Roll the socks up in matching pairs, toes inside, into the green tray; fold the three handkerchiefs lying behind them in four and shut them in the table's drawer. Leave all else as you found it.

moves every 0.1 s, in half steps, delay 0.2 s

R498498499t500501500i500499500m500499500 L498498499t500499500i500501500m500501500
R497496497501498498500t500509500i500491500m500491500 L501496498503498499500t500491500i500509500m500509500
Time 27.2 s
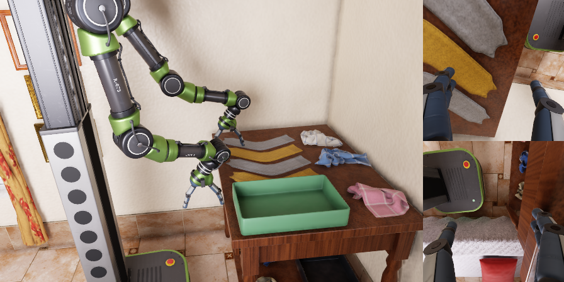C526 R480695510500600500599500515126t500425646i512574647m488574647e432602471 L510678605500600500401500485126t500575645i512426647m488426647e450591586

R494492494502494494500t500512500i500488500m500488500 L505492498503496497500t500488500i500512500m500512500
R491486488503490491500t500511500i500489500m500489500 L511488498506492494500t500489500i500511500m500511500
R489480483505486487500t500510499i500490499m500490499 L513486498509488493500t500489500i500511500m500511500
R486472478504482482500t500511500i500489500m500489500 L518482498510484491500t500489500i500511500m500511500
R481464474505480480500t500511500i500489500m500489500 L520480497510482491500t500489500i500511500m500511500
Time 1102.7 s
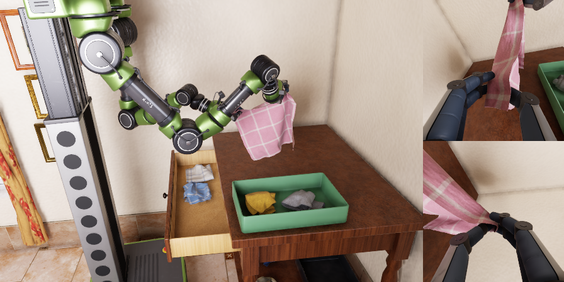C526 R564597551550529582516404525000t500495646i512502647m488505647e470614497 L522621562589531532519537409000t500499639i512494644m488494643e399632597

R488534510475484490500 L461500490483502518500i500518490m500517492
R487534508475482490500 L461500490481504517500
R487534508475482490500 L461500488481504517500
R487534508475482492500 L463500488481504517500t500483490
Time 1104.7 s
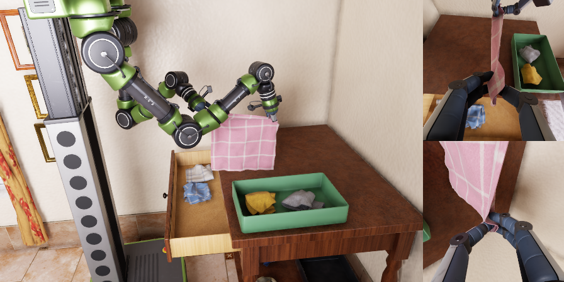C526 R554623556520573566478438575000t500495645i512501647m488505647e468614507 L500623552571570506505503400000t500499640i512493646m488494644e396632599

hold
hold
hold
hold
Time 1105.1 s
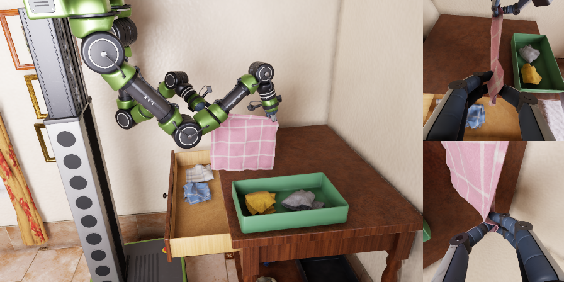C526 R554623556520573566478438575000t500495645i512501647m488505647e468614507 L500623552571570506505503400000t500498640i512493646m488494644e396632599

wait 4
R502496498 L494496499
R498498500 L498496500
R494498499 L500496498
R494498499 L502498498
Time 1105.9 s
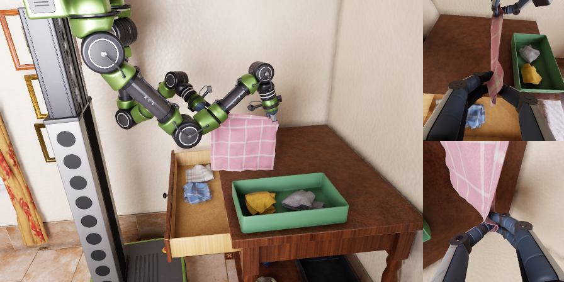C526 R554623556520573566478438575000t500495645i512501647m488505647e468614507 L500623552571570506505503400000t500498640i512493646m488494644e396632599

hold
hold
R498498500
hold
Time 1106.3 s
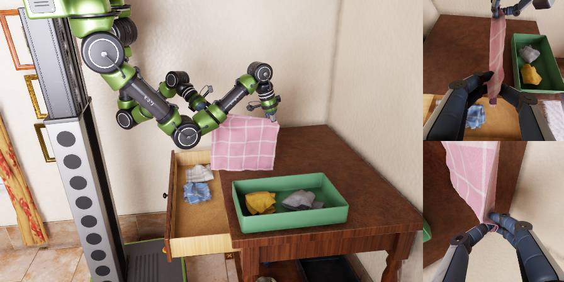C526 R554623555520573566478438575000t500495645i512501647m488505647e468614507 L501623552571571505505503400000t500498640i512493646m488494644e396632599

hold
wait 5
R499500506 L497502506
R498504512 L496504512
R497510520 L497510522500502500500
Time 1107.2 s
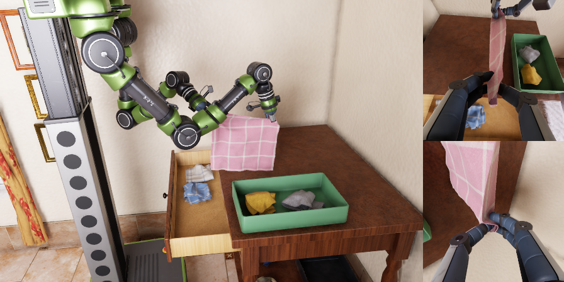C526 R553623555521573566477438575000t500495645i512501647m488505647e467615507 L501623552571571505505503400000t500498640i512494646m488494644e397632599

R496514528502502498500 L498514528
R497520536 L497520536
R496524542 L496524542
R495528546 L495528546500500500500
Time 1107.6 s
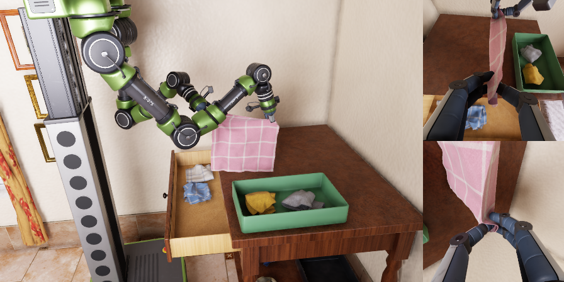C526 R553625558521572566478438575000t500495645i512501647m488505647e467615507 L501625555571571505504502400000t500498640i512494646m488494644e395632599

R495530546 L495530548
R495532548 L495532548
R495532548 L495532548
R495532548 L493534547
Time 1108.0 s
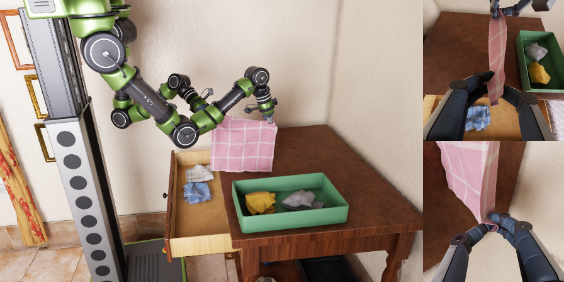C526 R553629565521572566478438575000t500495645i512501647m488505647e465615510 L501629562570571504504502400000t500499640i512494646m488494644e389631601

R495532548 L493534549
R495534546 L493534547
R495534546 L495534548
R497534546 L495536548
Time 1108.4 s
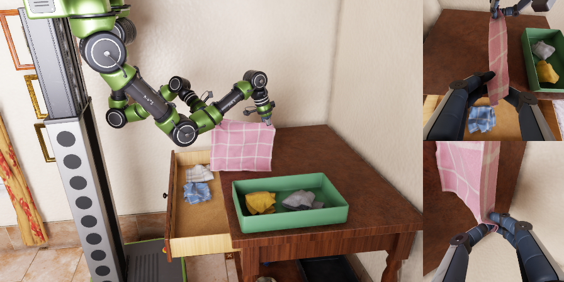C526 R552635573521572566478438575000t500495645i512501647m488505647e464615512 L500635570570571504504502400000t500498640i512494645m488494645e384631601

R495534546 L495536548
R495534546 L493538547
R496536544 L493536545
R496536544 L493536545
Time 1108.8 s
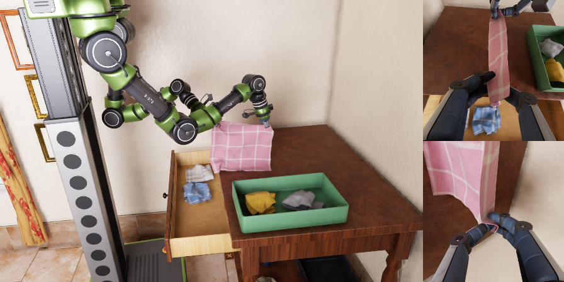C526 R552640580521572566478438575000t500495645i512501647m488505647e464614515 L500640577570571504504502400000t500498640i512495645m488494645e379630599

R496536544 L493538545
R496536544 L493538545
R496536544 L494538544
R496536544 L494538544
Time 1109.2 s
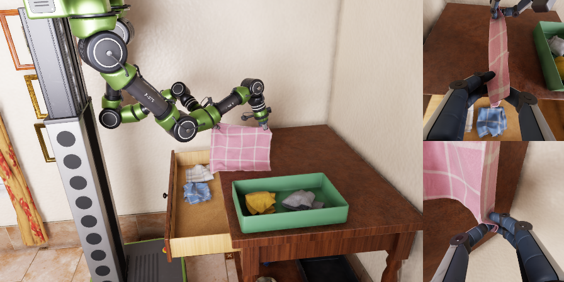C526 R551646587521572566478438575000t500495645i512501647m488505647e464613518 L499646584571571504504502400000t500498640i512495645m488494645e376629597

R496536544 L494538544
R496538544 L494540544
R496538542 L493540545
R496538542 L493540545
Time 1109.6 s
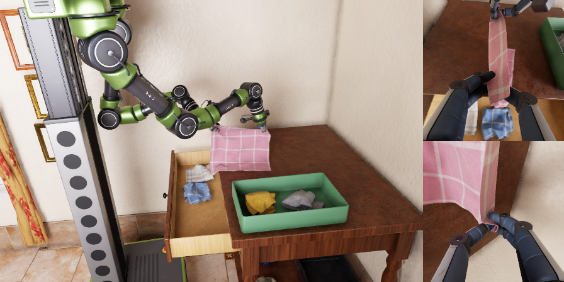C526 R551652594521572566478438575000t500495645i512501647m488505647e464612521 L499652591571571504504502400000t500498640i512495645m488494645e374629594

R496536542 L494538544
R496536542 L494538544
R496536542 L494540544
R496536542 L496538544
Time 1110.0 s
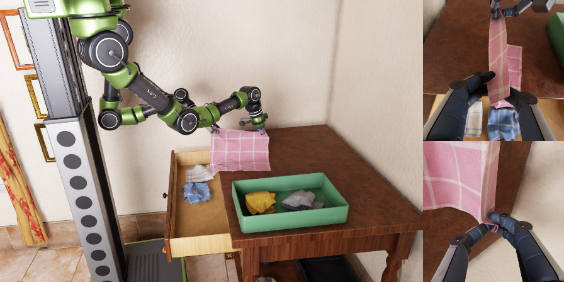C526 R550658601521572566478438575000t500495645i512501647m488505647e465609525 L498658598571571504504502400000t500498640i512495645m488494645e375628591

R496536540 L494538542
R497532536 L494534538
R495528532 L495530534
R496522526 L496524526
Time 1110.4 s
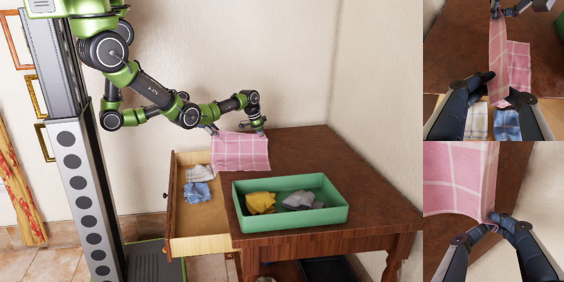C526 R550664608522572566478438575000t500495645i512501647m488505647e467606529 L498664605571571504504502400000t500498640i512495645m488494645e377629589

R497518520 L495520519
L496512512
L497506508
hold
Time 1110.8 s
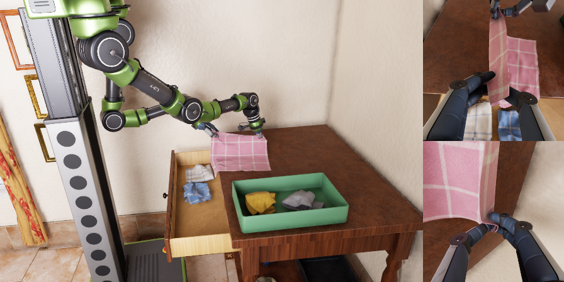C526 R549668612522572566478438575000t500495645i512501647m488505647e468602533 L497668609571571504504502400000t500498640i512495645m488494645e379629588

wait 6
L496498497
R499498496 L497498495
R497500491 L497498491500502500500
R498500484500502500500 L498498488
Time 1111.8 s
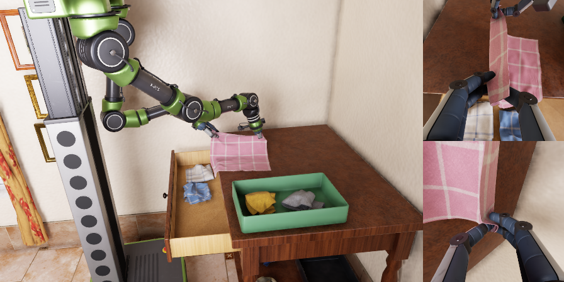C526 R549668613522572566478438575000t500495645i512501647m488505647e469601533 L497668610570571505504502400000t500498640i512495645m488494645e379629588

R498500475500504500500 L499500482500504500500
R498500469 L497500477500504500500
R497500463500504500500 L498502473500506500500
R498502459500504500500 L496502469
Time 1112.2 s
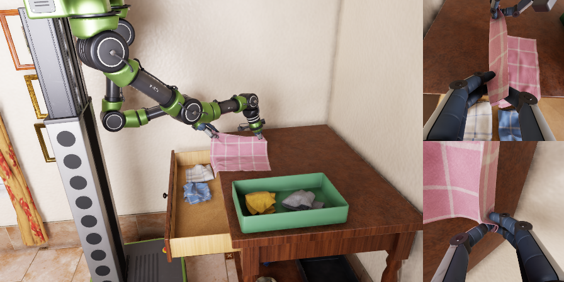C526 R549669610522572566479438575000t500495645i512501647m488505647e468603532 L497669608570571504503502400000t500498640i512495645m488494645e379629588

R498506457500506500500 L497504467502506500500
R498506459 L497506467
R498510459500506500500 L499508467500506500500
R498510461 L498510469
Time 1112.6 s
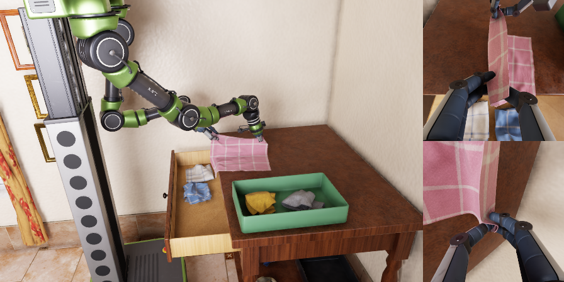C526 R549669605524572565481438576000t500495645i512501647m488505647e466607528 L497669604570571502500503400000t500498640i512495645m488494645e377629588

R500514462500504498500t500531479i500475485 L498512469500506500500
R500514462500504498500t500526484i500479488m500478488 L498514469
R499518464t500520488i500484491m500482491 L498518471500504498500
R499518465500504500500t500516492i500487494m500486494 L496520471500504498500
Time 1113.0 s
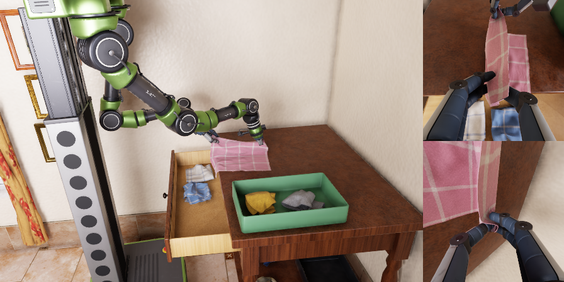C526 R549671599525572564482438576000t500495645i512501647m488505647e464610525 L497671599570571500498503400000t500498640i512495645m488494645e376629590

R499522465500504500500 L496522473500504500500
R499522467500504500500 L496522473500504500500
R499524467500504500500m500486493 L497524477500504500500
R496524471500504500500 L497524477500504500500
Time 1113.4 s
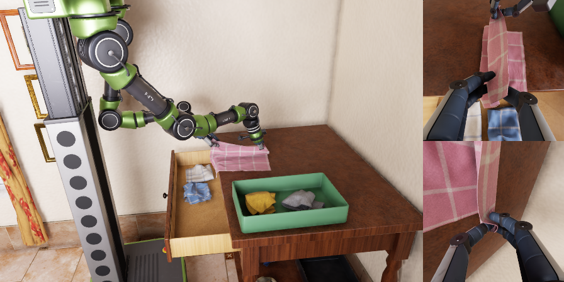C526 R549674593527572564484438577000t500495646i512502647m488505648e462613521 L497674595571571499496503400000t500498640i512495645m488494645e375629591

R496526471500504500500 L497526479500504500500
R498528473 L497528479500504500500
R498530475500504498500 L497528481500504500500
R497530477 L496530483500504500500
